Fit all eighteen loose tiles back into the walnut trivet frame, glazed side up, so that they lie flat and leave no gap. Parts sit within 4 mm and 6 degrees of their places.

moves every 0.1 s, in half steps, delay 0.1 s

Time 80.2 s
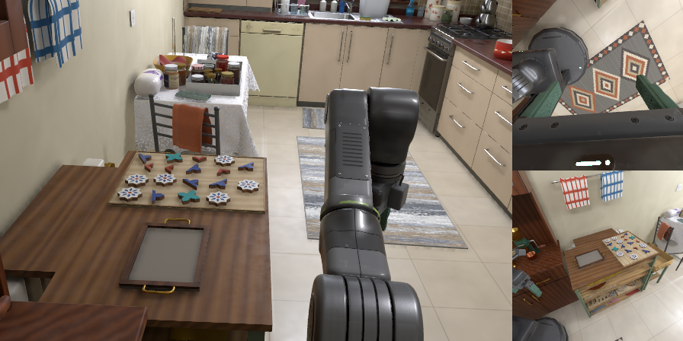C526 R551615422500600500556500583110e525583337

R498500499
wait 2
Re501490496
hold
Re500480493
R499500497e500476493
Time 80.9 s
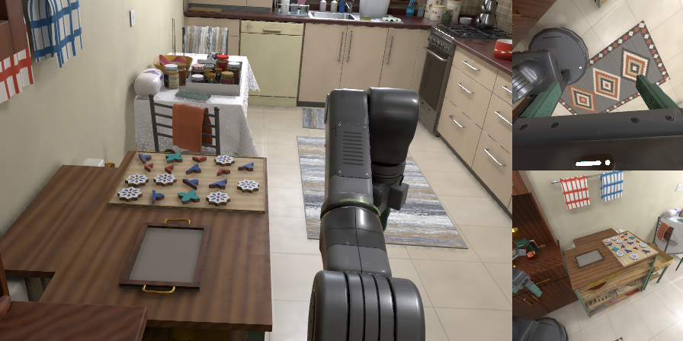C526 R551616422500600500556500583110e525580337

Re498472492
Re500472493
Re500468493
R498500499e500466493
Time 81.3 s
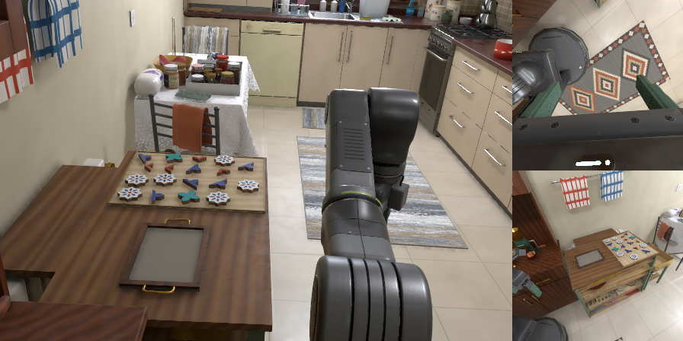C526 R551616422500600500556500583110e525574335

Re500464493
Re499460494
Re499458494
Re499458494
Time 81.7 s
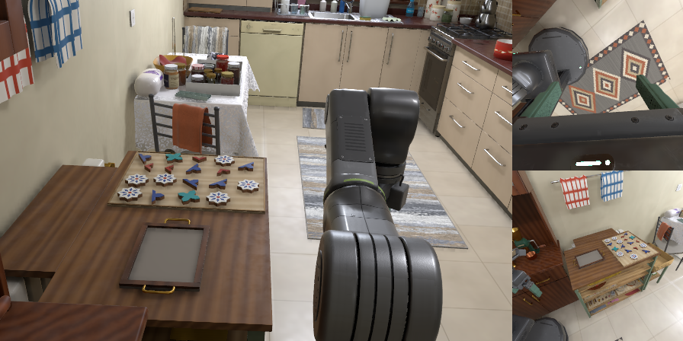C526 R551616422500600500556500583110e525565334

Re501458496
Re499458497
Re499458497
Re500458500
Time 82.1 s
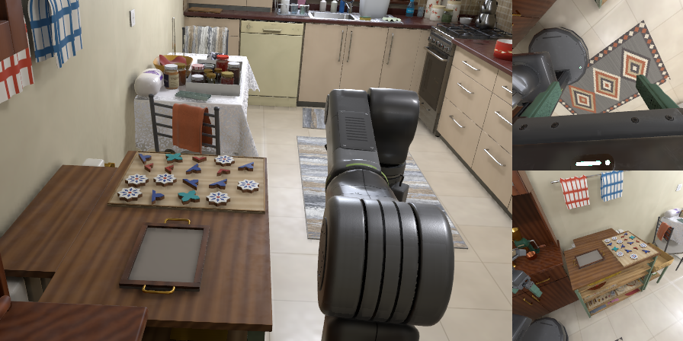C526 R551616422500600500556500583110e525556334

Re500458500
Re500458500
Re501458503
Re501458503
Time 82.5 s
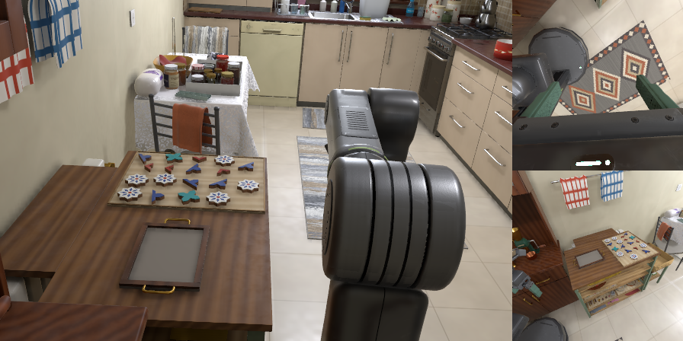C526 R551616422500600500556500583110e525547334

Re499458504
Re501458506
Re500458507
Re500458507
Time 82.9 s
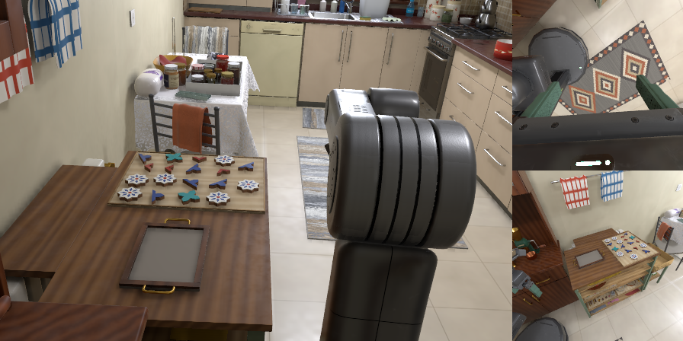C526 R551616422500600500556500583110e525538335

Re500462507
Re501468506
Re501474506
R498496496e499478504
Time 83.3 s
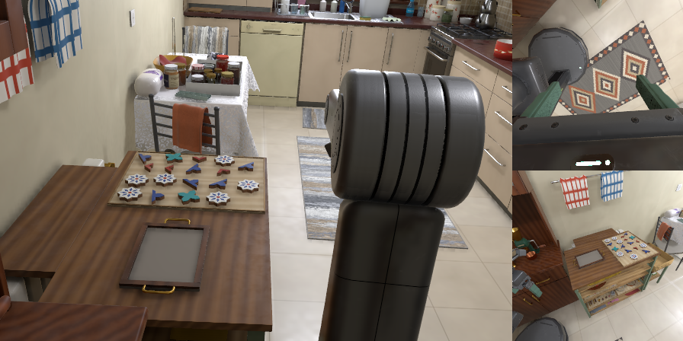C526 R551616422500600500556500583110e525531337

Re501482503
hold
R498498499e501492503
Re501492503
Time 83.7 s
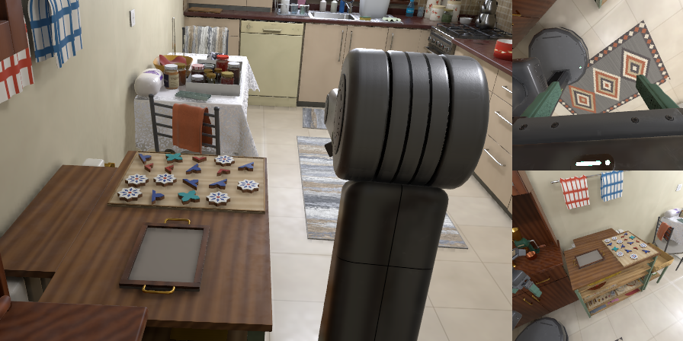C526 R551615422500600500556500583110e526528338

hold
hold
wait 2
B500498501
B499493502
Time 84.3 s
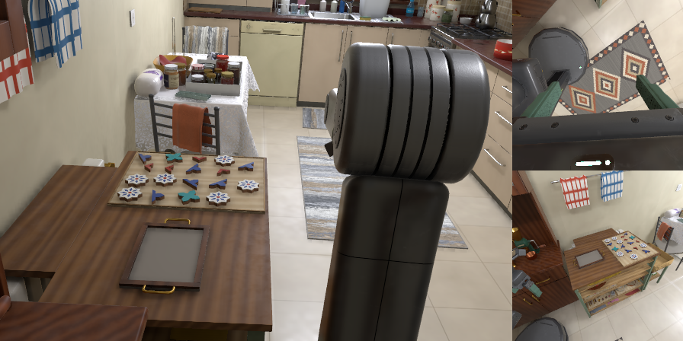C526 R551615422500600500556500583110e526528338

B498486503
B498479505
B498472508
B497466509
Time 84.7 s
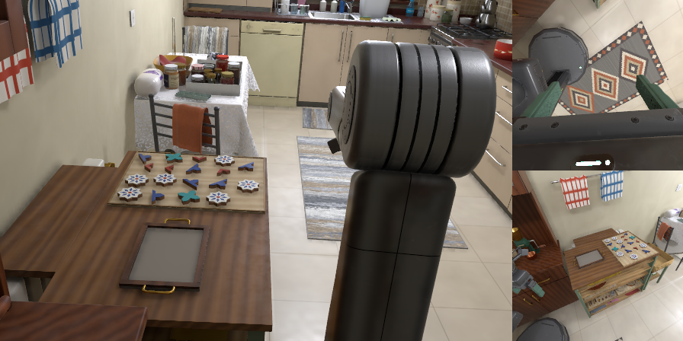C526 R554615428500600500554500584110e531528345

B496460511
B495455512
B495449514
B495445515
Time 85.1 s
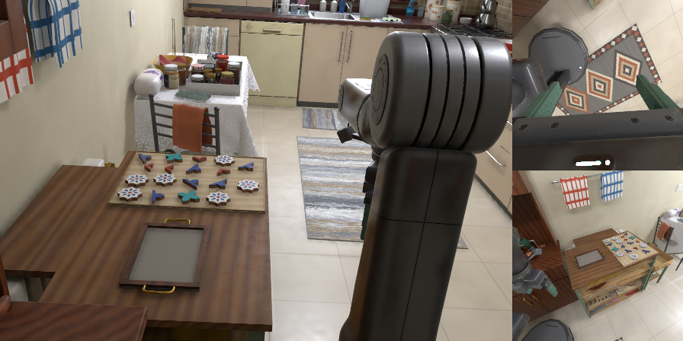C526 R561615442500600500552500586110e542528359

B495440516
B494437517
B494434518
B494431518
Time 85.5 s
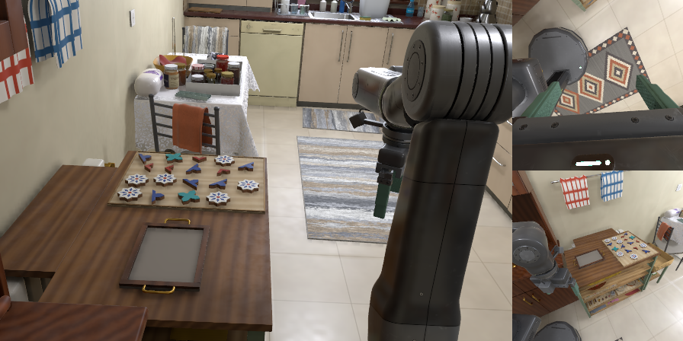C526 R571615464500600500547500588110e556528381

B493429519
B493428519
B493427519
B494427519
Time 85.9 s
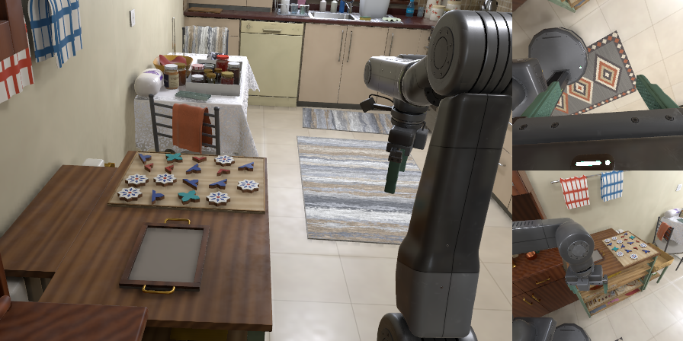C526 R582615490500600500542500591110e571528406

B494427520
B494429519
B494431519
B494433518
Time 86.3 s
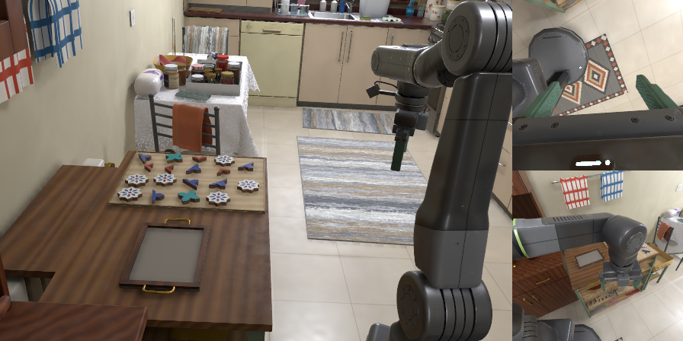C526 R591615517500600500537500593110e585528433

B494436517
B494440516
B495444515
B495449514
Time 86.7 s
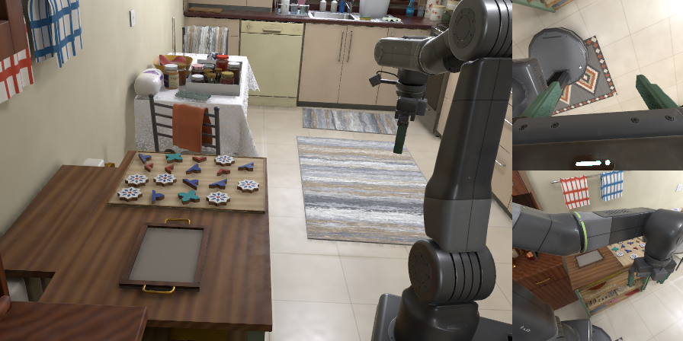C526 R597615541500600500532500595110e596528456

B496454512
B496460511
B497466509
B497472508
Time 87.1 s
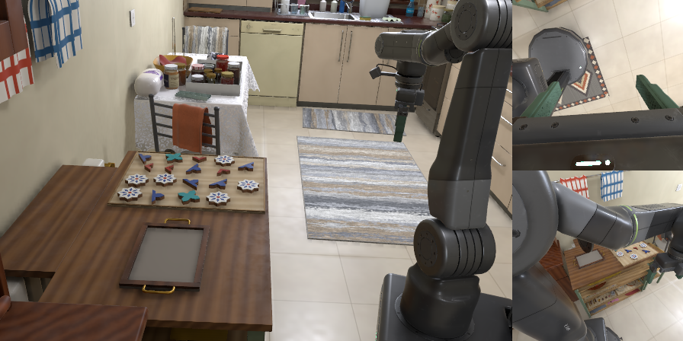C526 R601615558500600500529500596110e602528471

B498478506
B498485504
B499492502
B500496501
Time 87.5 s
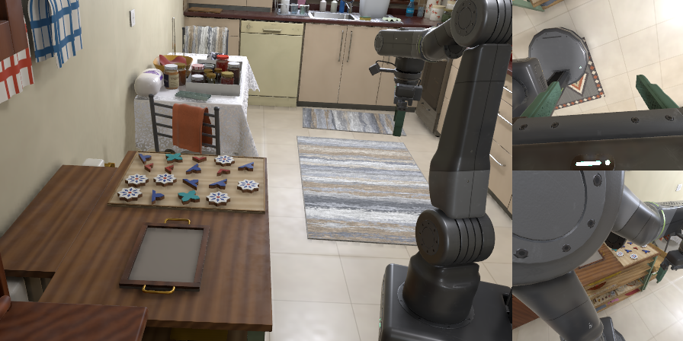C526 R602615566500600500527500596110e604528478

B502494502
B504487504
B506479506
B508472507
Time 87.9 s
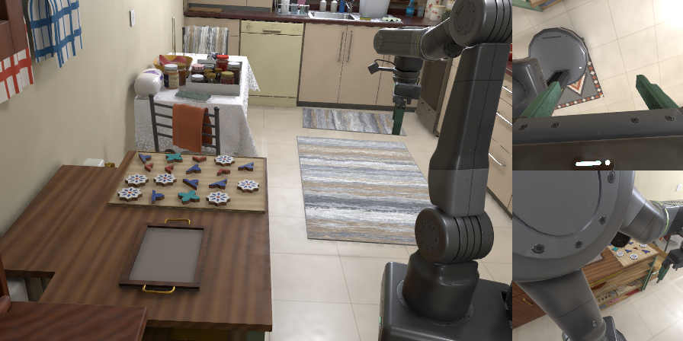C526 R601615569500600500526500596110e604528483

B511465509
B513459512
B514453514
B516448515
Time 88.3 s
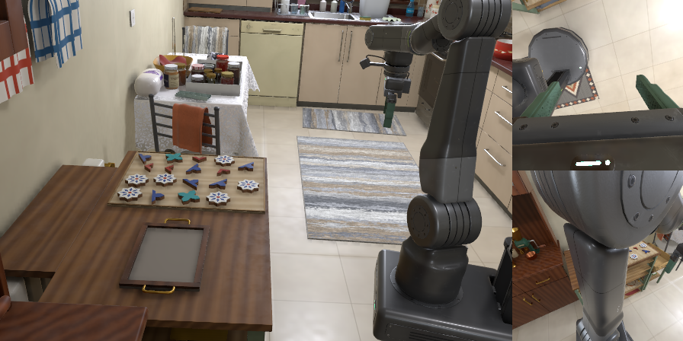C526 R597615585500600500523500597110e603528500

B517444516
B519440517
B520436518
B521433519
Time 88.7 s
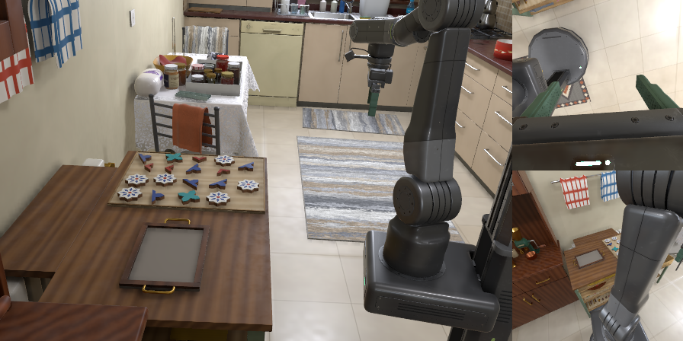C526 R590615610500600500518500598110e599528526

B521432520
B522431520
B522431520
B521432519
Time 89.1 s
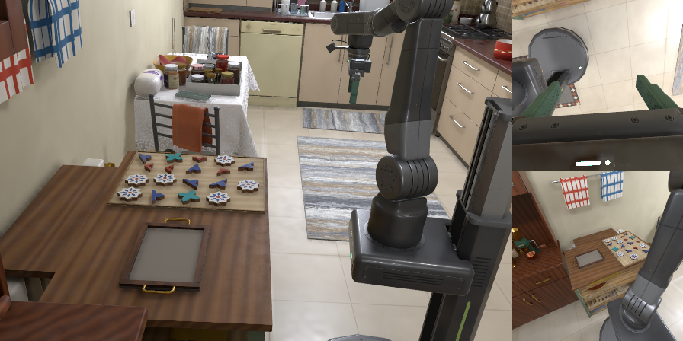C526 R580615639500600500513500599110e594528556

B520434519
B520436518
B520439518
B518442517
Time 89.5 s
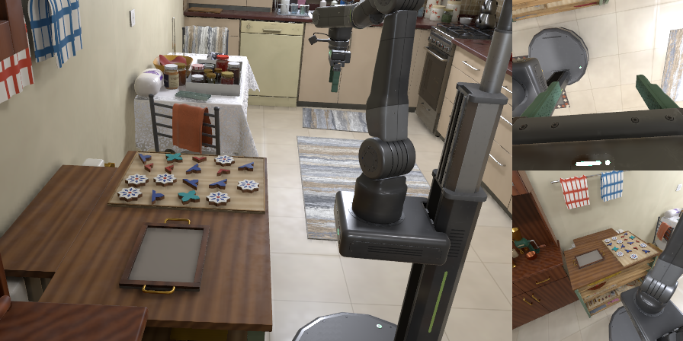C526 R569615666500600500507500600110e587528583

B516447515
B514452513
B513458512
B511464511
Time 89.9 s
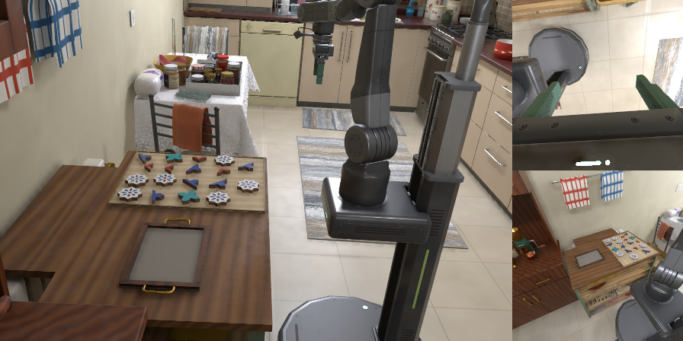C526 R559615687500600500503500600110e582528604

B509471508
B507478506
B505485504
B502492503
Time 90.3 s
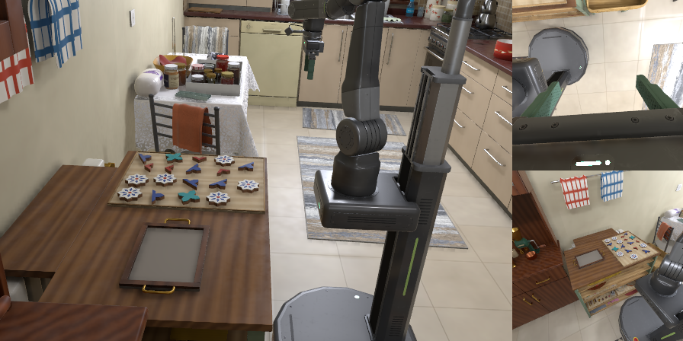C526 R553615697500600500500500600110e578528613

hold
hold
hold
hold
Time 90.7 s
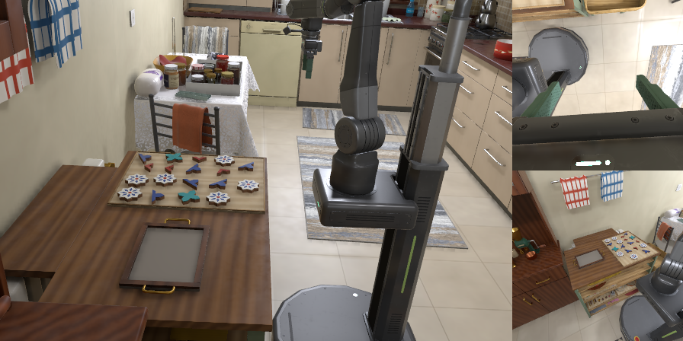C526 R552615698500600500500500600110e578528614

R481504492
R460508481500500500460
R433514470
R416520464
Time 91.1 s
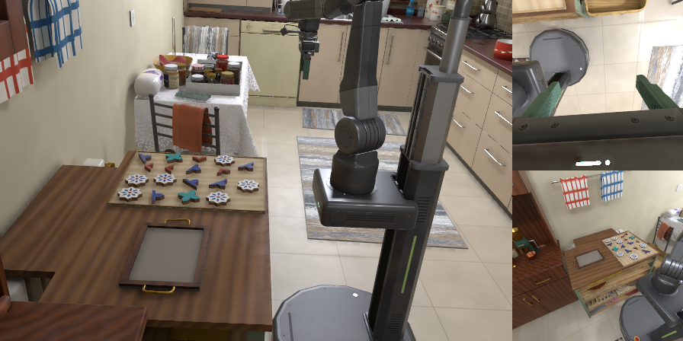C526 R546617696500600500500500600110e577528614

R407526460
R403530458
R403536458
R404540461
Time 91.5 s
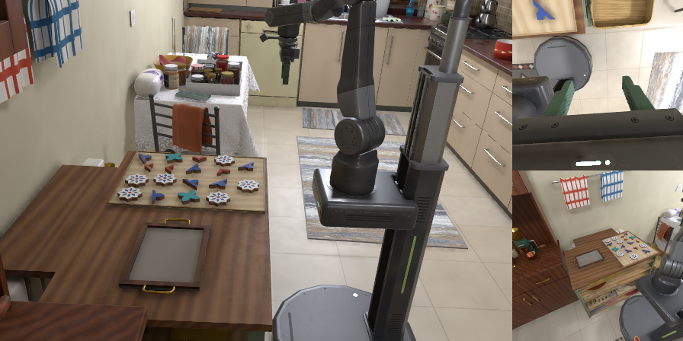C526 R526623688501600500500500600070e570529616

R406542462
R407544460
R408548461
R410550462
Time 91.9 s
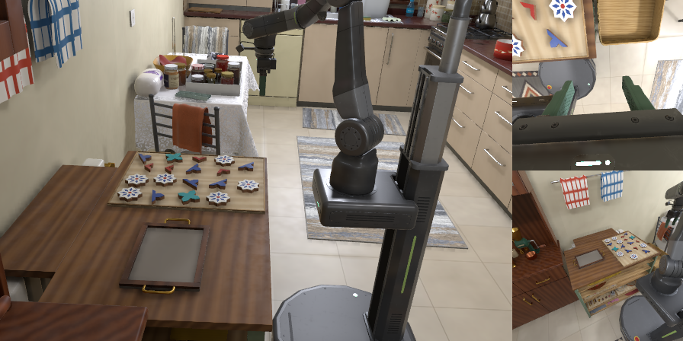C526 R506632680501600500500500600070e559532619

R410552462
R412556463
R416560464
R418562465
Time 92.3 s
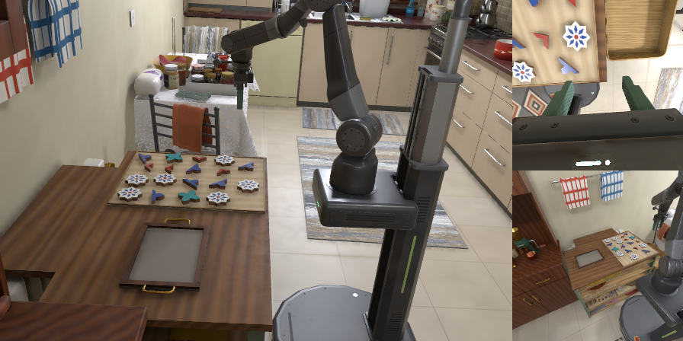C526 R487644672501600500500500600070e544537621

R419566466
R423570468
R429574470
R432578472
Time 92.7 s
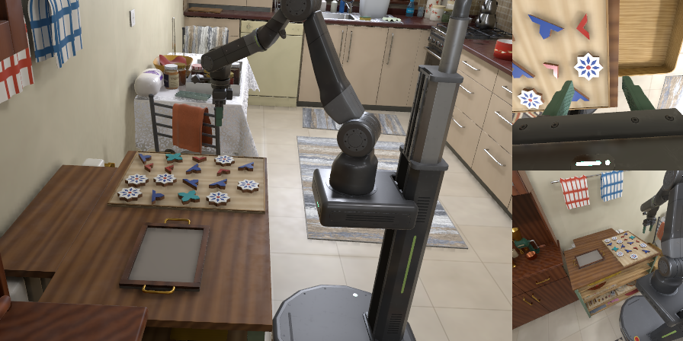C526 R469659665501600500500500600070e528546623

R443584474
R456586480
R473574487
R487558494
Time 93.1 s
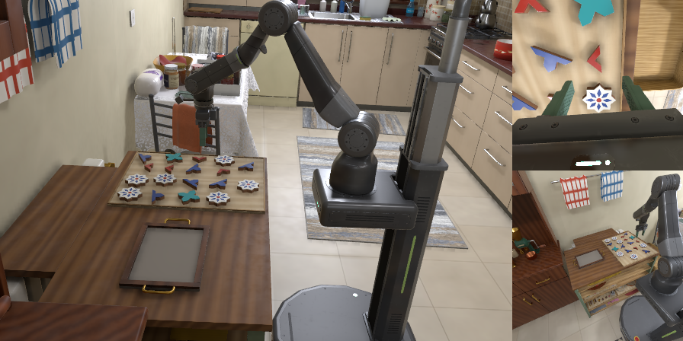C526 R457677660501600500500500600070e514557624

R497530498501498503500
R501508498
R504498498500500500500
hold
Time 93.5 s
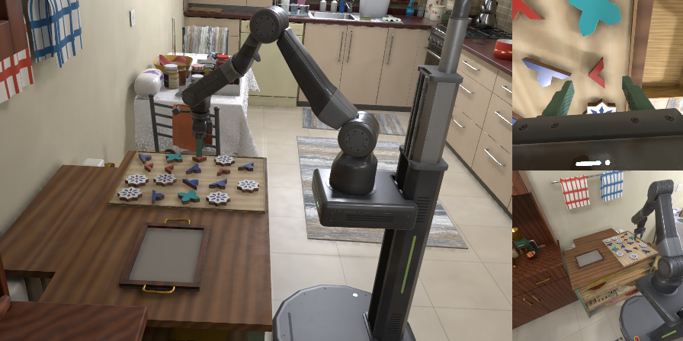C526 R456683660500600500499500600070e512559624

R501498498
hold
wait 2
R503496499
hold
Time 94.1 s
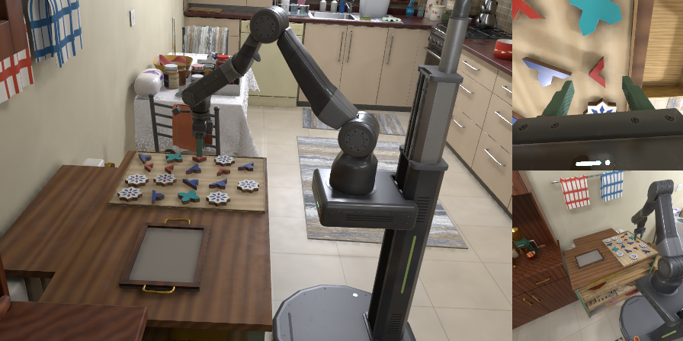C526 R456683660500600500499500600070e512559624

hold
R502498497
hold
R499502497502500501464
R493512496
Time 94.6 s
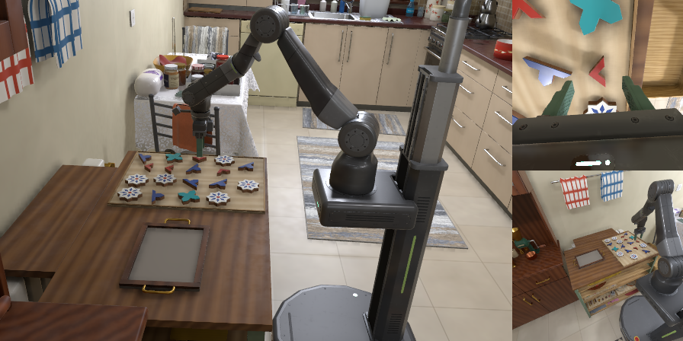C526 R456683660500600500499500600070e512559624

R493520493
R496524495
R501522498
R503518499
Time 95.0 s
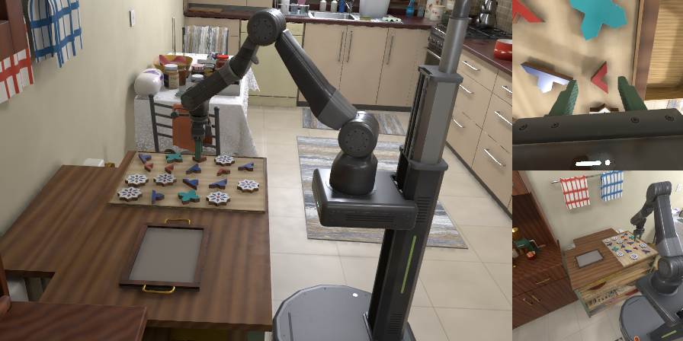C526 R455688659500600500499500600036e509562624

R503514499
R501508498
R501502498
hold
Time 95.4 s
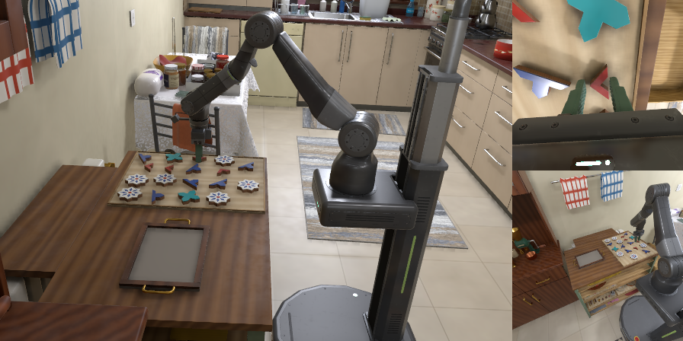C526 R455691659500600500499500600034e508564625

R503498499500500500482
hold
hold
hold
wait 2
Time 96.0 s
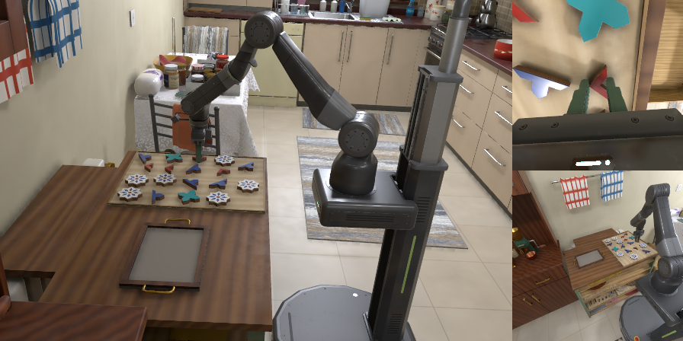C526 R455691659500600500499500600024e508564625

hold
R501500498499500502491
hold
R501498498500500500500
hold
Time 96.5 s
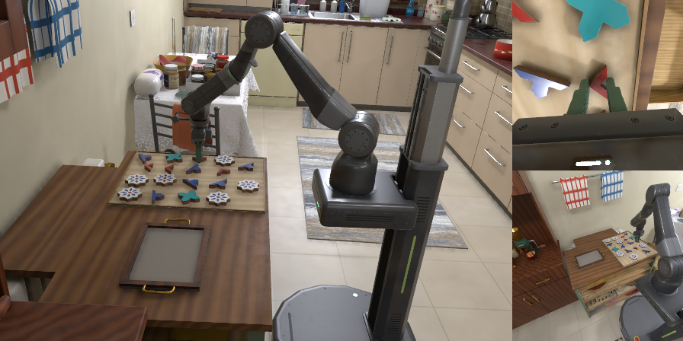C526 R455691659500600500499500600024e508564625

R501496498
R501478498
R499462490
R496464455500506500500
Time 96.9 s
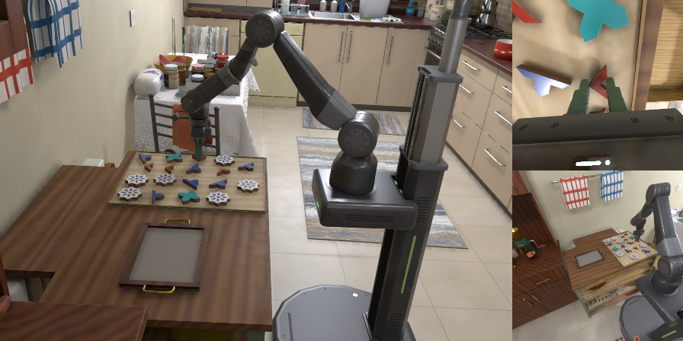C526 R455687658500600500499500600025e510561624

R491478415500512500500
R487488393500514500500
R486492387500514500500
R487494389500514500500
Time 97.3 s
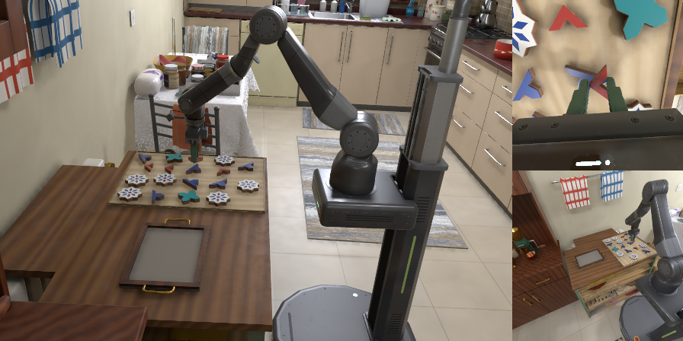C526 R452683638500600500509500600024e511558612

R487494389500514500500
R487494389498514499500
R487496389497514501500
R486496387499514502500
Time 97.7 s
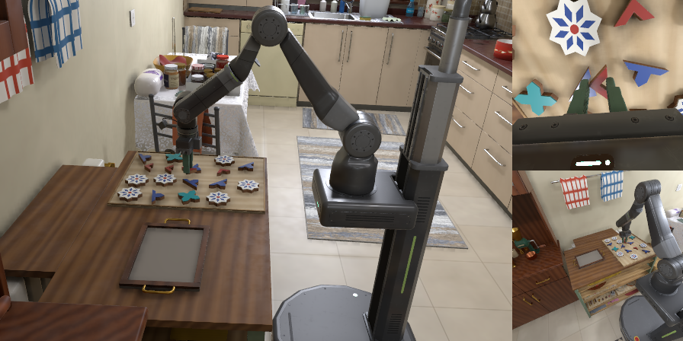C526 R449683614500600500520500598024e511557598

R487496389499514502500
R486498390500514500500
R486498390500514500500
R485498389500514500500
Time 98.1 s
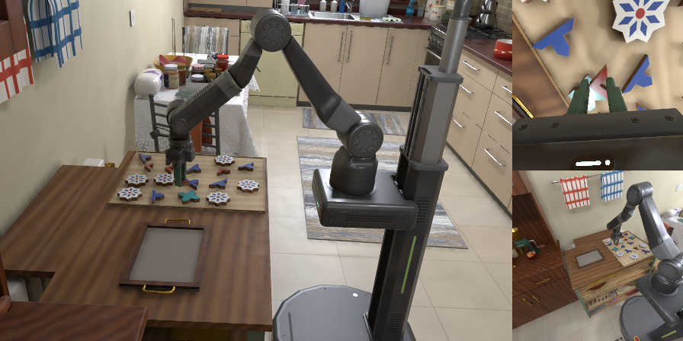C526 R445682589500600501530499595024e511558585

R486498390499514502500
R486498390497514501500
R486498390497514501500
R486498390500514500500
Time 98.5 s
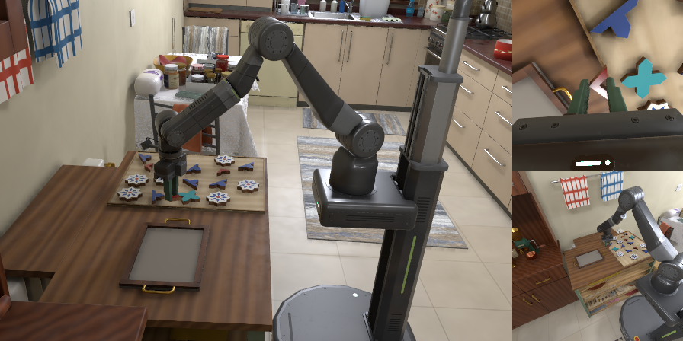C526 R442682565500600500540500592024e511561573

R486498390500514500500
R486498390499514502500
R486500390499514502500
R486500390499514502500
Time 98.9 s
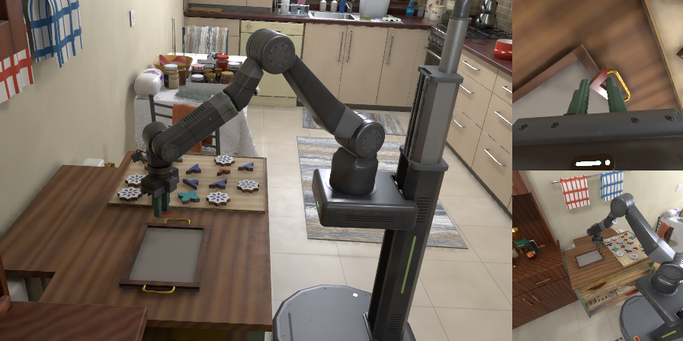C526 R439682541499600501550499587024e511568560

R486500390497514501500
R487498393498514499500
R487500393500514500500
R486500390499514502500
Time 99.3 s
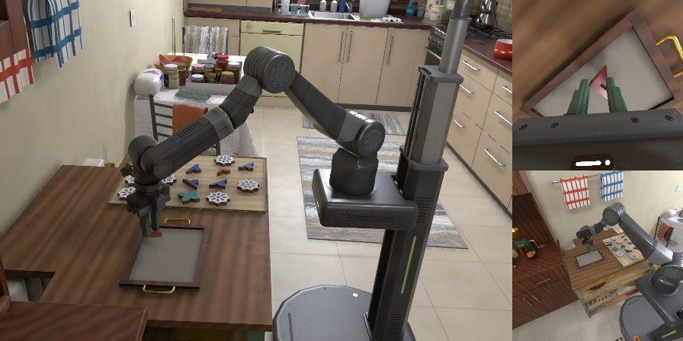C526 R435683517500600501559499581024e510578548

R486502390499514502500
R486502395497514501500
R487502403497514501500
R491502422499514502500
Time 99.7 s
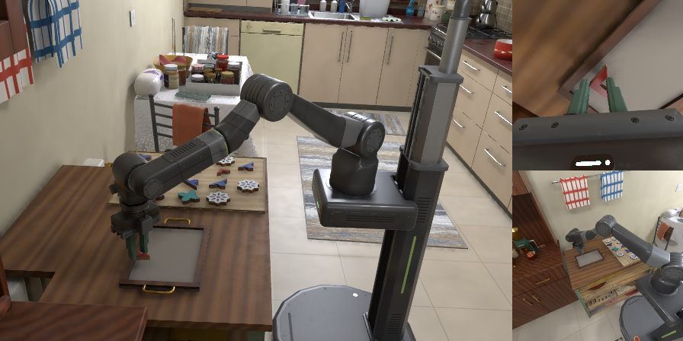C526 R432683494500600501567500574024e509593536

R495504446500512500500
R498502474500508500500
R500500493
R502498501499500502500
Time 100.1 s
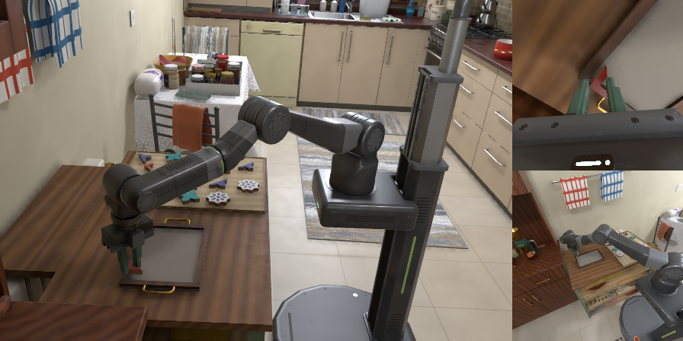C526 R431684486500600501572500570024e508601532

R503498502
hold
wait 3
R501498503
R501498506
